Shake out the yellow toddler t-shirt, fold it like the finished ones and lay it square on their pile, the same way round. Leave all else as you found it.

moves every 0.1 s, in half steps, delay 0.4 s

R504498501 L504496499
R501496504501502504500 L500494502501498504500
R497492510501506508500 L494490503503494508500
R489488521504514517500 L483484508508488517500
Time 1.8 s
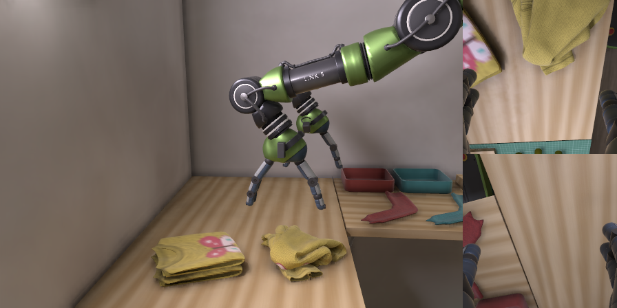C514 R556579536500600500405500531126t500425646i512574647m488574647e620494531 L526579458500600500595500469126t500575645i512426647m488426647e587492439

R484484530505520523500 L474476511511480524500
R483482538506524529500 L470472512514476528500
R485478540508526533500 L468466514514474532500
R493478539506528531500 L468464512516472528500
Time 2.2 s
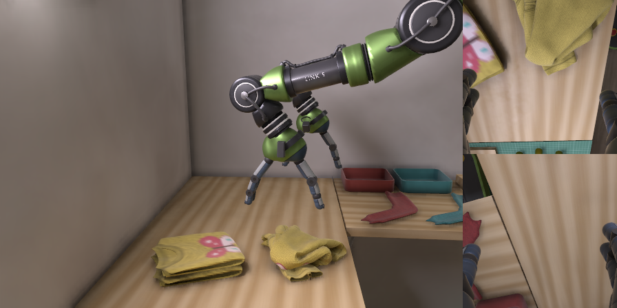C514 R555579537498600500406498533126t500425646i512574647m488574647e621495531 L525579459498600501595502470126t500575645i512426647m488426647e587493438

R501478536503532525500 L470462510517468524500
R507478535498536518500 L470462510518464517500
R511480536492540511500 L473462508519462509500
R514480534489542509500 L473462508522462505500
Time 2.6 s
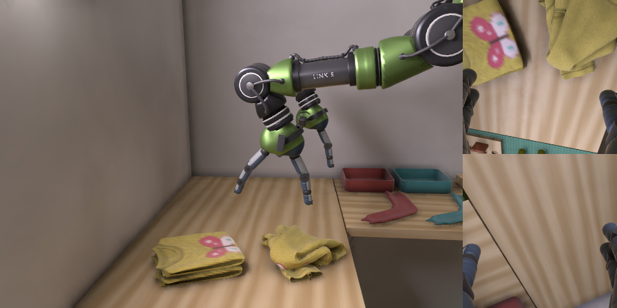C514 R552576542483598505412483544126t500425646i512574647m488574647e629501532 L520575461482598506597518483126t500575645i512426647m488426647e593498435

R514480534489542507500 L473460508522460503500
R516480534489542507500 L475460509522460503500
R518480535489542507500 L475458509522460503500
R518480535487542504500 L477458509522460503500
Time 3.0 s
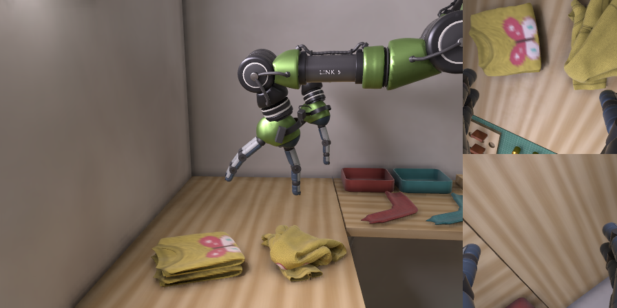C514 R552573548475597508424475561126t500425646i512574647m488574647e636506534 L515569462472595511596528504126t500575645i512426647m488426647e597501433

R520480535487542504500 L477458507522460503500
R518480535487542504500 L477458507522460503500
R520480535489542507500 L477456507522460503500
R522480533489542507500 L479456507522460503500
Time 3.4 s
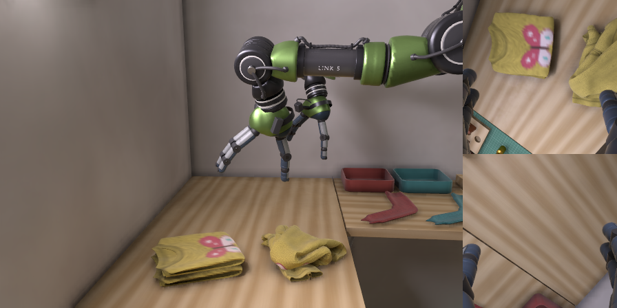C514 R554570554474596508441477578126t500425646i512574647m488574647e641508536 L510563464468593515592527528126t500575645i512426647m488426647e596502431

R524480535489542507500 L481456506522460503500
R524480535489544507500 L483454506522460503500
R525480536487544506500 L483454506522460503500
R526480534487542504500 L485452506522460503500
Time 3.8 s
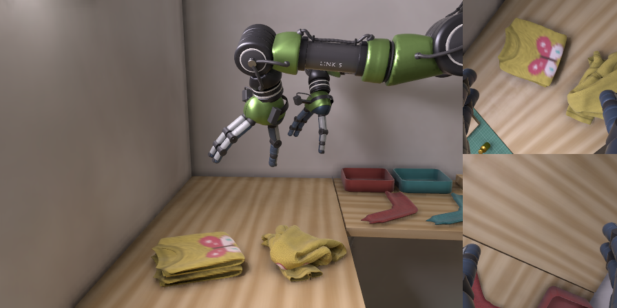C514 R557567560473596508464482592126t500425646i512574647m488574647e646510538 L505555466462591518582523553126t500575645i512426647m488426647e597503429

R528480532487542504500 L485452506522460505500
R530480532489542505500 L487452504522460505500
R534482533489542507500 L489450505522460505500
R536482533489542507500 L492448503522460503500
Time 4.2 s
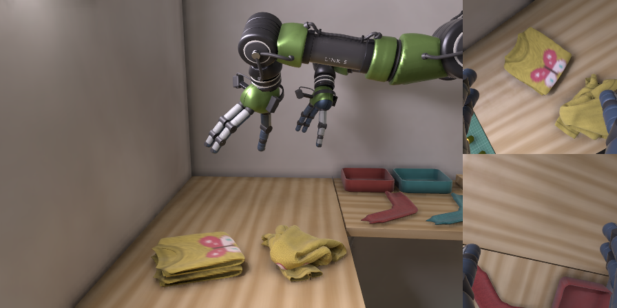C514 R561564566472596508487488598126t500425646i512574647m488574647e652512539 L502548467457588520567517572126t500575645i512426647m488426647e600504427

R538482533489542507500 L494448503522460503500
R536484529489540505500 L496452503520464503500
R531486524491532505500 L497460504518470502500
R522490517494522503500 L500472502512480502500
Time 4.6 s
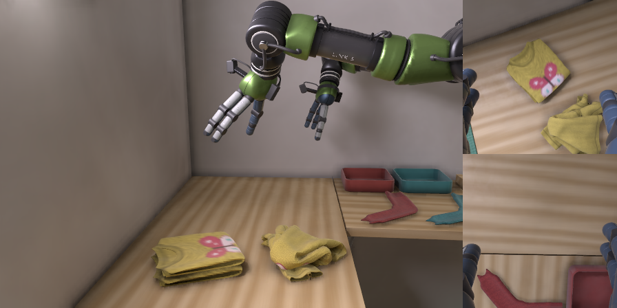C514 R565561570471595509507493600126t500425646i512574647m488574647e656513539 L500542467451585520552510585126t500575645i512426647m488426647e602506426

R513492510498512502500 L500484500
hold
hold
hold
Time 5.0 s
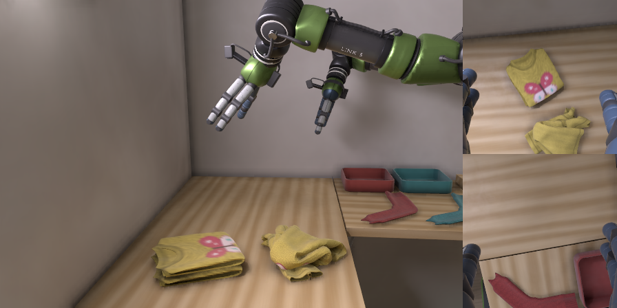C514 R570559575470595509527499596126t500425646i512574647m488574647e662515538 L499535468447583518535501594126t500575645i512426647m488426647e605508426

hold
hold
hold
L504498499
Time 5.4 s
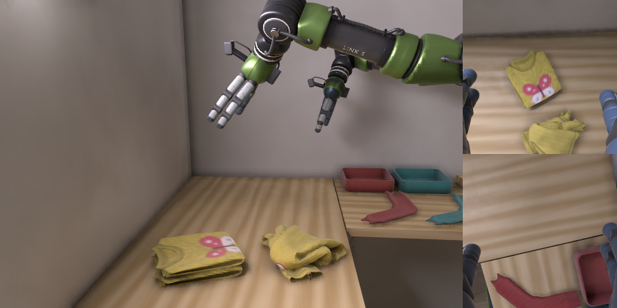C514 R571558576471595510531500595126t500425646i512574647m488574647e663516538 L498534468446582518532500595126t500575645i512426647m488426647e606508426

R504498499 L504496499500498500500
hold
hold
L502498498
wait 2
L502500498
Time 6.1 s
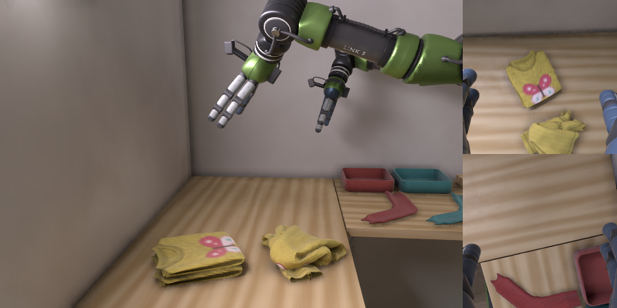C514 R571558576471595510531500595126t500425646i512574647m488574647e663516538 L499533468446582518531500595126t500575645i512426647m488426647e606508426

R502508500e498508502 L502508498e498508500
R502524498e498524502 L502524498e498524500
R502544498e498540502 L502542498e498540500
R502560498e498550502 L502560498e500552500
R500564500e498554502 L502564500e500556500
R500562500e498556502 L502564500e500556500
R502558500e498556502 L502558500e498556500
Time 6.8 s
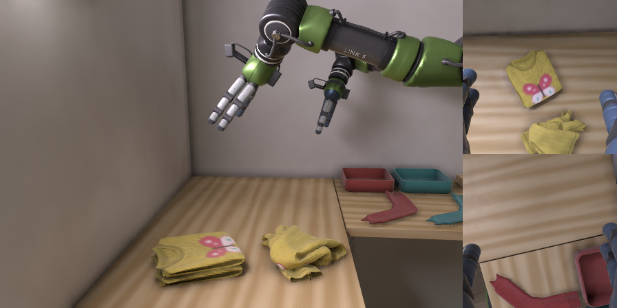C514 R571561576471595510531500595126t500425646i512574647m488574647e663517538 L499535468446582518531500595126t500575645i512426647m488426647e606510426

R502556498e498556502 L502556498e498556500
R502554498e498556502 L502554498e498556500
R502552498e498556502 L502552498e498556500
R502544498e496556501 L502544498e496554501
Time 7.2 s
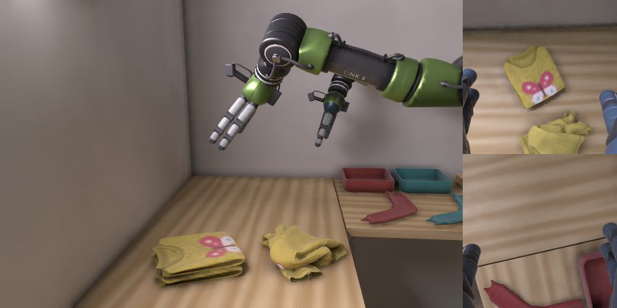C514 R571571576471595510531500595126t500425646i512574647m488574647e663525538 L499546468446582518531500595126t500575645i512426647m488426647e607518426

R502530500e496544503 L502530500e494542501
hold
hold
hold
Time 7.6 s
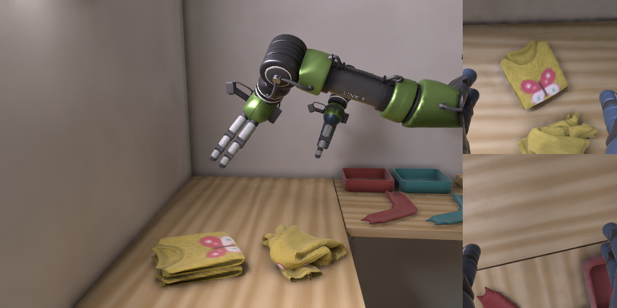C514 R571579576471595510531500595126t500425646i512574647m488574647e663534538 L499554468446582518531500595126t500575645i512426647m488426647e607527426

R502500498
hold
hold
R494502483498506500500t500506500i500494500m500494500 L509508495498506500500t500494500i500506500m500506500
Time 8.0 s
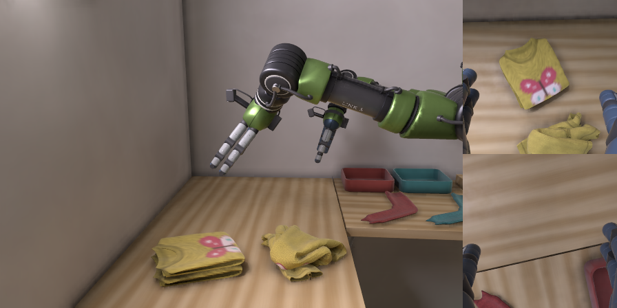C514 R571582576470595510531500595126t500425646i512574647m488574647e663540538 L499557468446582518531500595126t500575645i512426647m488426647e606532426

R484506466498512498500t500512500i500488500m500488500 L519518490496510499500t500488500i500512500m500512500
R471510442497518496500 L533532482492518499500t500488500i500512500m500512500
R460514422495524493500t500511499i500490499m500490499 L543542478490524499500t500490500i500510500m500510500
R454516407493528493500t500511500i500489500m500489500 L550550474488528496500t500492501i500505501m500505501
R451518401493530493500t500511500i500489500m500489500 L552552475488530496500t500498500i500502500m500502500
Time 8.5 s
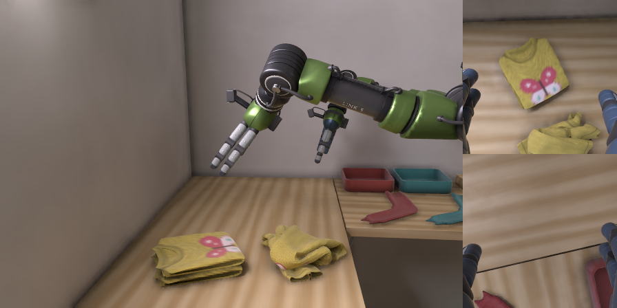C514 R570583575471595510532500595125t500428646i512570647m488570647e663540538 L499558468446582518532500595126t500572646i512429647m488429647e606532426

R449520400493532493500t500512500i500488500m500488500 L552554475488530496500t500493501i500506501m500506501
R449520400493532493500t500511500i500489500m500489500 L554554475488532496500t500482501i500514501m500514501
R447520400493532493500i500494500m500494500 L554554473486532496500t500498500i500501500m500501500
R449518400493532495500t500502500i500498500m500498500 L554556473486532496500t500505499i500496499m500496499
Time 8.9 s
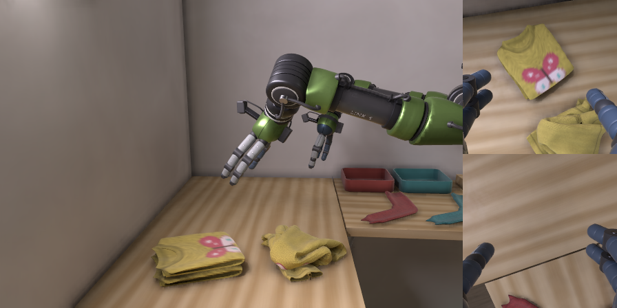C514 R563585561477597511546501589093t500445646i512554647m488554647e662540534 L507566464450584521546505589101t500559646i512441647m488441647e611535424

R449518400493532495500t500507500i500494500m500494500 L554554473486530496500t500511498
R449518400491532493500t500518498i500486499m500486499 L554556475487530494500
R449518400491530493500t500505500i500496500m500496500 L554554475487530494500
R449518400493530493500t500496500i500502500m500502500 L554554475486530496500
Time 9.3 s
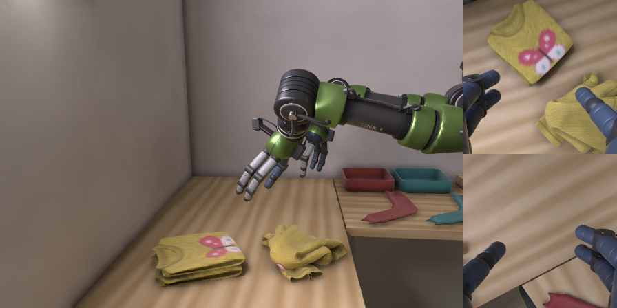C514 R556588548482598511559502581074t500454646i512545647m488545647e660540531 L514573461454586523559510580085t500550647i512448648m488448648e614536423

R449520400493530493500 L554554475488530496500
R449518400493532493500 L554554475486530496500
R449518400493532495500i500502500m500502500 L554554475486530496500
R450518403493532495500 L552554477486530496500
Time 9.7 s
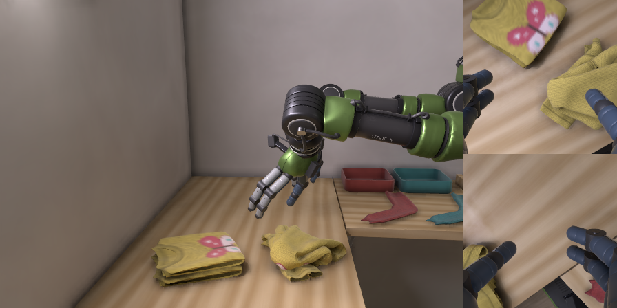C514 R548592532489599509572502569056t500465645i512537646m488537646e654538528 L522582457460589524571513569100t500559645i512442647m488442647e617537422

R459514416493526495500 L547546480488526496500
R467510433495520495500 L536536485492522497500
R479506459496514497500 L526522489494514497500
hold
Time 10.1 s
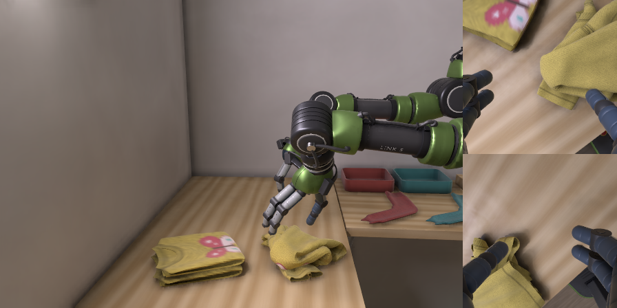C514 R540595516494600507583501555069t500457646i512542647m488542647e645535523 L530591453466591523582516555100t500559645i512442647m488442647e621539421

hold
hold
hold
hold
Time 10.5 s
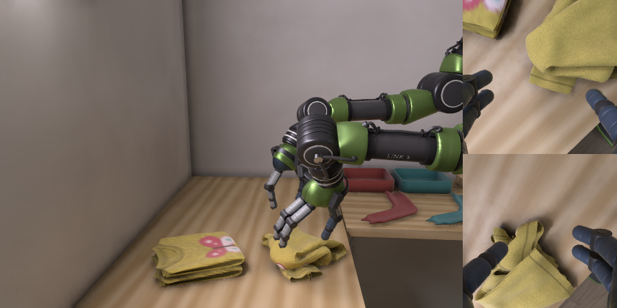C514 R534597506498600505589500546069t500457646i512542647m488542647e637531519 L536597450470592523588517545100t500559645i512442647m488442647e623539421

hold
hold
L502498502
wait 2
R502510498 L500510502499502496500
R501524496 L498524502495504491500
R497542494 L496540503490506485500
R495554491 L495552505487508478500
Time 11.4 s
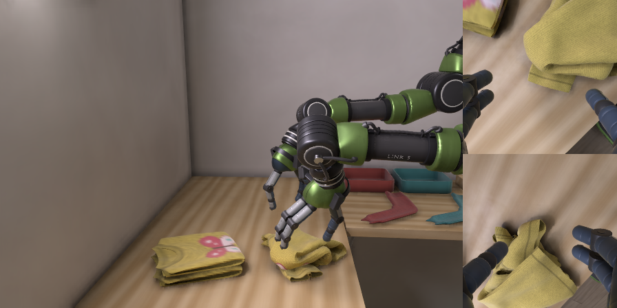C514 R534597506498600505589500545069t500457646i512543647m488542647e637530519 L536597450470593523588517544100t500559645i512442647m488442647e623539421

R497560492500498500500 L495556505485508476500
R499558494 L497554506487508476500
R501552496 L499550504489506480500
R503548496 L501544504492506485500
